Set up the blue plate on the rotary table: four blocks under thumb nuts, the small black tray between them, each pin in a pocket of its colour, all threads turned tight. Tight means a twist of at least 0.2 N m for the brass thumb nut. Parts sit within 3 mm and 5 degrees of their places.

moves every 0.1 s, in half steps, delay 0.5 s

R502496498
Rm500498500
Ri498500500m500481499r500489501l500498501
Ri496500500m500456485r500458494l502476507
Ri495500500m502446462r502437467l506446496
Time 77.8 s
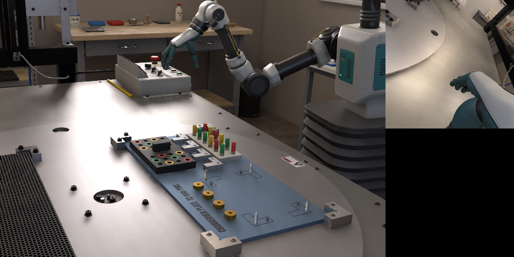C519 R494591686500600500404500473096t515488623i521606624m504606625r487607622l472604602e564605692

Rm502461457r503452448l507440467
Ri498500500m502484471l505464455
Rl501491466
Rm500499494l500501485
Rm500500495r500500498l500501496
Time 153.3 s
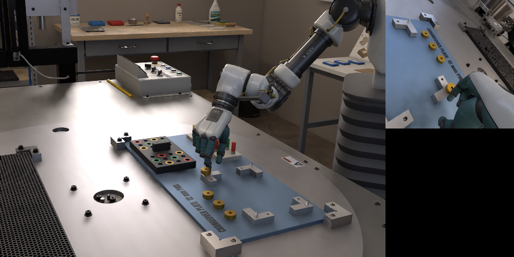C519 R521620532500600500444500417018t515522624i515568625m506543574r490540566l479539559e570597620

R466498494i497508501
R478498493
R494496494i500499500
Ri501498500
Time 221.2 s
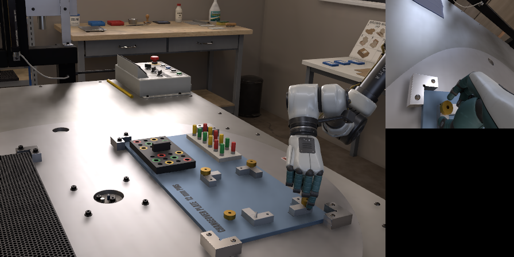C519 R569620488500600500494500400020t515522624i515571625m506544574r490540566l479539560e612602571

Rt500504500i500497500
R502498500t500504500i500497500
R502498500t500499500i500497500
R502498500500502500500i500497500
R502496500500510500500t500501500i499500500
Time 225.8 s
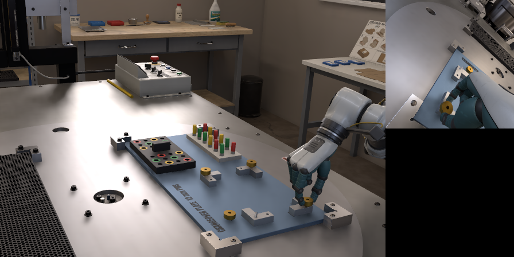C519 R568620488500600500412500453009t514530624i515563625m507545563r490543556l478542551e636609554

R502496500502508500500
R502496500500500500500
hold
hold
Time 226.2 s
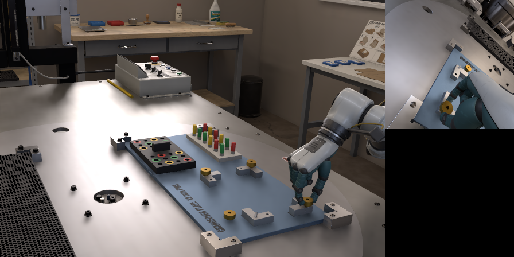C519 R568620488500600500410500457009t514530624i515563625m507545563r490543556l478542551e637609553

hold
hold
Rt509523492i502482494
Rt502505499i500496499
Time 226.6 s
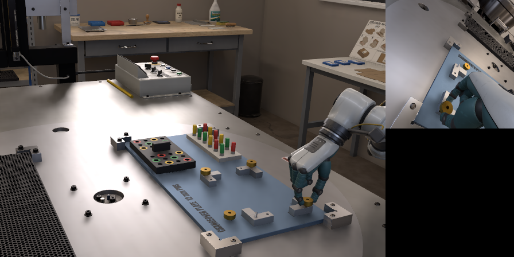C519 R568620488500600500409500458009t515530624i515563625m507545563r490543556l478542551e637609553

Rt500498500i500501500
Rt501497500i501503500
Rt501493500i500507500m500500501r500500501l500500501
Rt502493500i500509500m500499505r500498504l500498504
Rt500496500i499504500m500498507r500499503l500499503
Rt500499500m500499507r500498506l500499504
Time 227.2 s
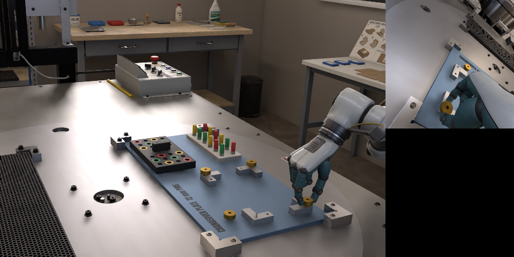C519 R568620488500600500410500457011t514529625i515564625m507545563r490543556l478542551e637609553

Rt500501500m500500506r500500504l500500503
Rr500500504l500500503
R500492500r500500502
R494476498500498500500m499500501r500500502l501500501
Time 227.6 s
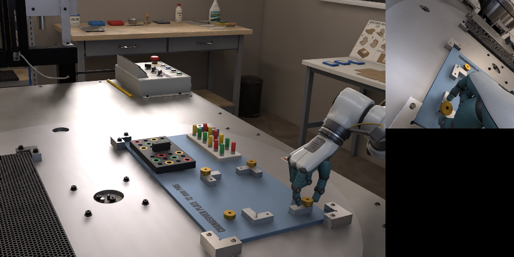C519 R568620488500600500409500458021t515522625i515572625m507544566r490542559l478541553e637609552

R478462495500496500500r500499502l501498502
R449466488500488500500l500500501
R419480480500478500500l500500501
R399490475500472502500l501500501
